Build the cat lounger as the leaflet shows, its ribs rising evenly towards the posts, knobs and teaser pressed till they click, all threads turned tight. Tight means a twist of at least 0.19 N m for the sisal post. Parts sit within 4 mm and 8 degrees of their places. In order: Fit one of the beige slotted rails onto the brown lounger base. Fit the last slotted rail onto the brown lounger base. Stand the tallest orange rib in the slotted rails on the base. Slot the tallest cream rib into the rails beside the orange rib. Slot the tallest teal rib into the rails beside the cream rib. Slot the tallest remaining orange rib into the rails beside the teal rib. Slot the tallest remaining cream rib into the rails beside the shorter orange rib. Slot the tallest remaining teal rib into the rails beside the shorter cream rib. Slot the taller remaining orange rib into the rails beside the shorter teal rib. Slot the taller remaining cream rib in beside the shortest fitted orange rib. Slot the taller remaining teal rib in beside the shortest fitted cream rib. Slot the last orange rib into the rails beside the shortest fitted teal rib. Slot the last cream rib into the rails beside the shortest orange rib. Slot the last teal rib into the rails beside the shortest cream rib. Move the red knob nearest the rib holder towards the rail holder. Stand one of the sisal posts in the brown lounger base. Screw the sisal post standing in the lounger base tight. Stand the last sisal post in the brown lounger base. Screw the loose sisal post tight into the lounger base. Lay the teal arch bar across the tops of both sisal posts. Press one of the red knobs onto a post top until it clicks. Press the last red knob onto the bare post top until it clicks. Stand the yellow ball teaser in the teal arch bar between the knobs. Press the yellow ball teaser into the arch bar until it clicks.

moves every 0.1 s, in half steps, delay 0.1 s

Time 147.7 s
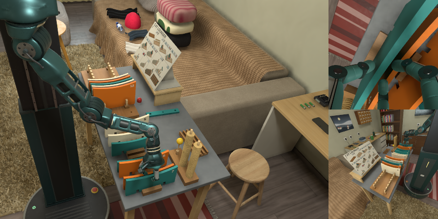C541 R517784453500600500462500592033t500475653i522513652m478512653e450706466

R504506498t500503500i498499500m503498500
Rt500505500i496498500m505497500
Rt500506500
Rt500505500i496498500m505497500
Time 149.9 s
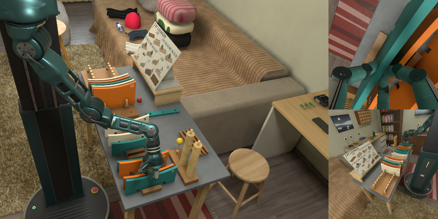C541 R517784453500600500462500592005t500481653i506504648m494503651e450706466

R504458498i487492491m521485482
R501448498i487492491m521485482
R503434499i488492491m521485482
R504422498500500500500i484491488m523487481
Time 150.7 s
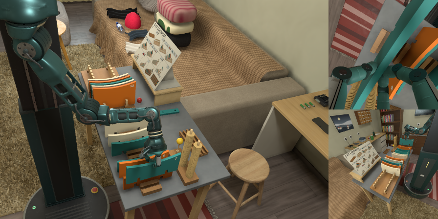C541 R517757453501600499462501592005t500481653i506504648m495503651e446708466

R504396498499500502500
R504404498
R503426499
R504450498
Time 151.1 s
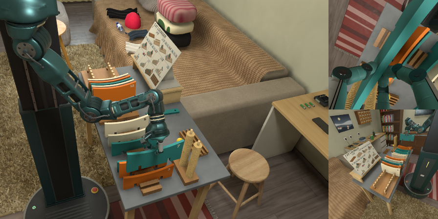C541 R517735453501600499462502592005t500481653i506504648m495503651e451705466

R502476497
hold
hold
hold
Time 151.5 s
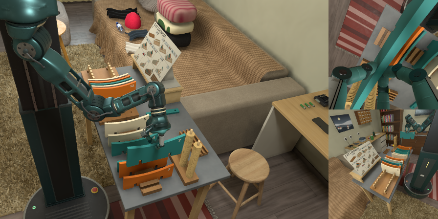C541 R517728453501600499462501592005t500481653i506504648m495503651e454703466

R504502498498500499500
B496500502
B489500504
B480500507
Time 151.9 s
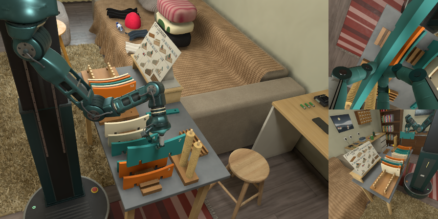C541 R517728454501600498462502592005t500481653i506504648m495503651e454703467

B471500510
B463500514
B456499516
B449499519
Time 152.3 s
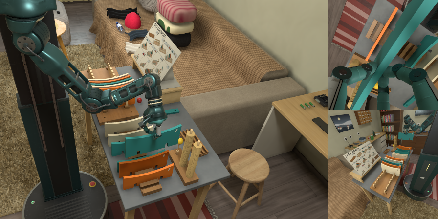C541 R513728469501600498459502591005t500481653i506504648m495503651e450703479

B442499522
B438499522
B434499525
B430498528
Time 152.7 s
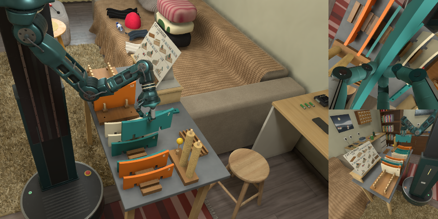C541 R505729498501600498453502588005t500481653i506504648m495503651e439704504

R497498498 B427498529
B426498529
R506504490 B425498529
B425498527
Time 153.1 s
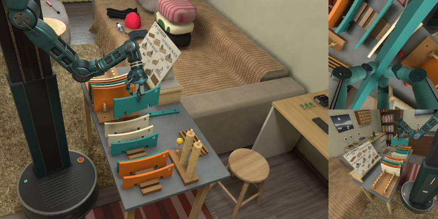C541 R490728535501600498446502584005t500481653i506504648m495503651e425704535

B425498524
B429498526
B433498525
B436498525
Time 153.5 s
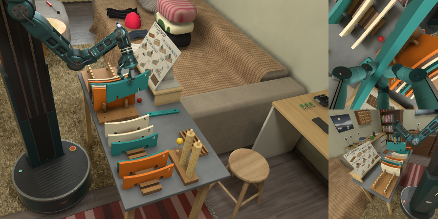C541 R474728567501600499440501580005t500481653i506504648m495503651e407704566

B441498523
B448499519
R533518487 B455499515
B463499514
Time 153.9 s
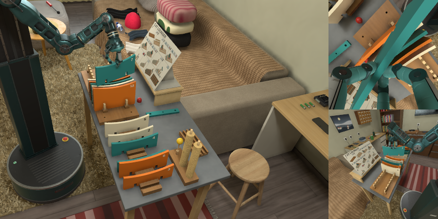C541 R456728599502600497434503575005t500481653i506504648m495503651e392704589

B471499511
B479500507
B487500504
hold
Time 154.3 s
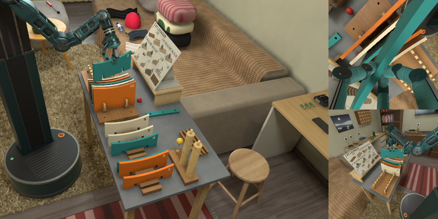C541 R448728607502600498433502574005t500481653i506504648m495503651e383704599

hold
hold
hold
hold
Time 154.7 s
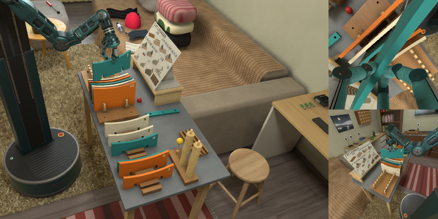C541 R450729608501600498432502574005t500481653i506504648m495503651e382704601

hold
hold
hold
R506504501
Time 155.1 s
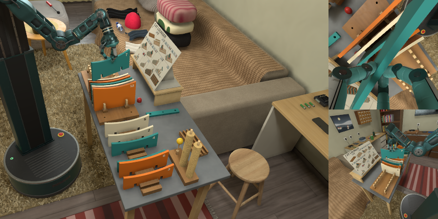C541 R448728608502600498432502573005t500481653i506504648m495503651e382704601

hold
hold
R493502508500502500500
R492510521500506500500
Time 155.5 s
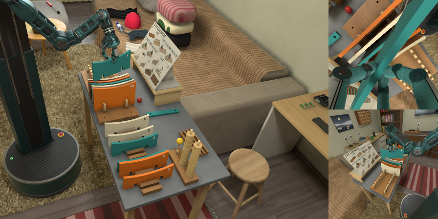C541 R449728609501600498432502573005t500481653i506504648m495503651e382704601

R494520545500512500500
R494530569500520500500
R490540589499526502500
R484548598501530503500
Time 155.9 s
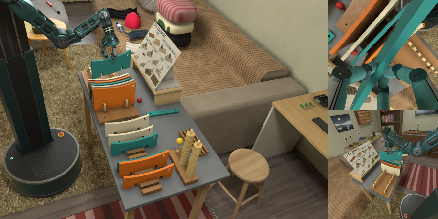C541 R447733619501600498440502580005t500481653i506504648m495503651e382703605

R476560584502530501500
R470572559500526500500
R469584528498520499500
R474592505501512498500
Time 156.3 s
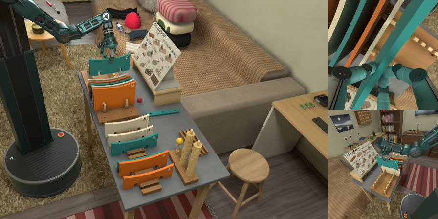C541 R442746635500600498457502590005t500481653i506504648m495503651e382699614

R481584493
R489564491
R497536498
R498516499
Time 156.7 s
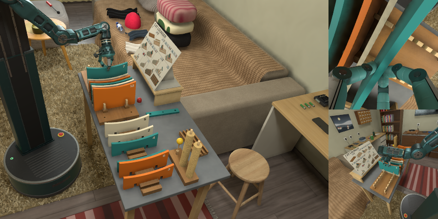C541 R439762634500600498460502592005t500481653i506504648m495503651e378702613

hold
hold
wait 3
R497498501
hold
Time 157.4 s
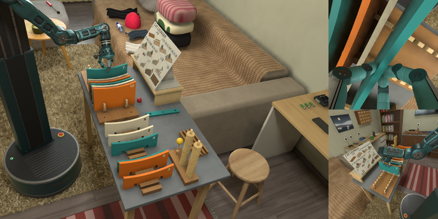C541 R439762634500600498460502592005t500481653i506504648m495503651e378703612

hold
hold
R497506501497500498500
R496512500495500497500
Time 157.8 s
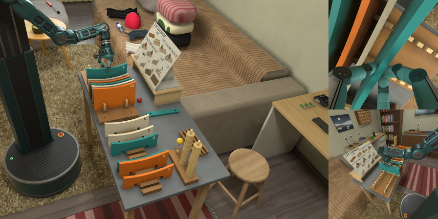C541 R438762634500600498460502592005t500481653i506504648m495503651e378703612

R497518501
R499522502498500499500
R499528502
R500534500
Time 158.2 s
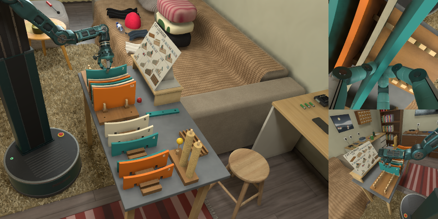C541 R438765634502600496460504592005t500481653i506504648m495503651e377703613

R500534500
R500530500
R500532500
R500536500
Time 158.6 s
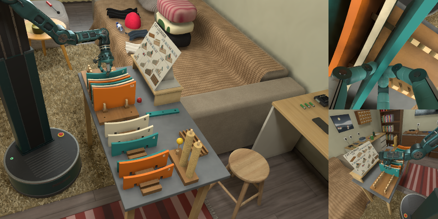C541 R438772634502600496460505592005t500481653i506504648m495503651e378702614

R500534500
R502524501
R500512500
R500506500
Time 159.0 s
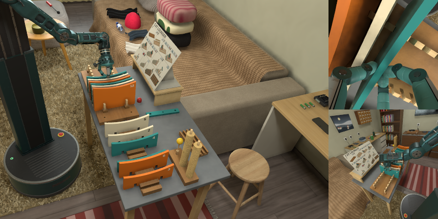C541 R438778634502600496460505592005t500481653i506504648m495503651e380700615

hold
hold
hold
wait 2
R502502501
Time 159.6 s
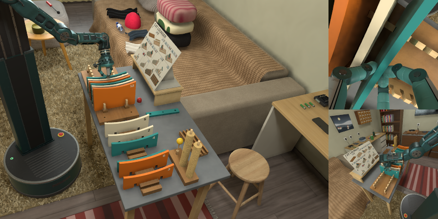C541 R438779634502600496460505592005t500481653i506504648m495503651e380700615

hold
hold
R502504501t500518491i488493492m517489487
Rt500506497i496498497m506496496
Rt500499500i501500500m499500500
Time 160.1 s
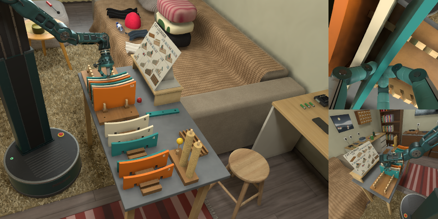C541 R438779634502600496460505592005t500481653i506504648m495503651e381699616

Rt500499500i501501500m499501500
Rt500499500i502501500m499501500
Rt500499499i502501500m498501499
Rt500497499i503502500m497502499
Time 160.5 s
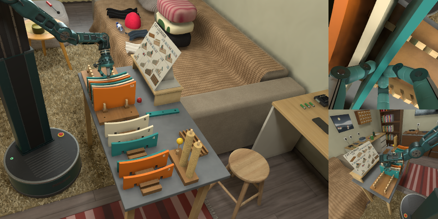C541 R438779634502600496460505592010t500478654i508504648m493504652e381699616

Rm497502500
R500502500t500497500i501501500
hold
hold
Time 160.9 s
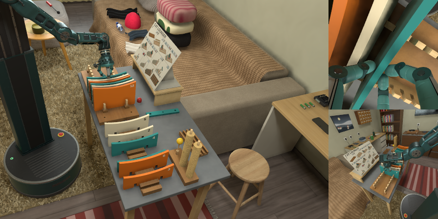C541 R438779634502600496460505592015t500476652i510506648m490506651e381699616

R502500497t500498501
R503492495
R503476495
R501462498t500496500i504502501m495503500
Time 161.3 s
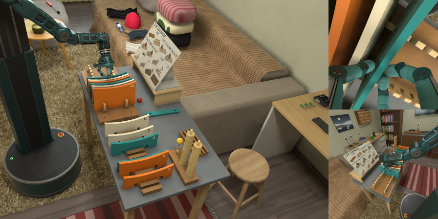C541 R438778634502600496460505592016t500474653i510506648m490506651e380700615

R500460496i508505503m489506500
R502464489t500499500i509505504m490506501
R506462471502502501500t500502499i507504503
R509454452503504499500t500504500i504503502
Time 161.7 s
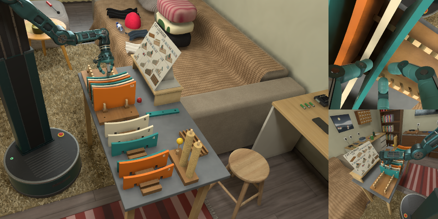C541 R438770632502600496460505592030t500471653i517510650m481511652e378703613

R513446431503506499500t500503500
R514440420503508499500
R515440416504510500500i501501500
R513448422504510500500
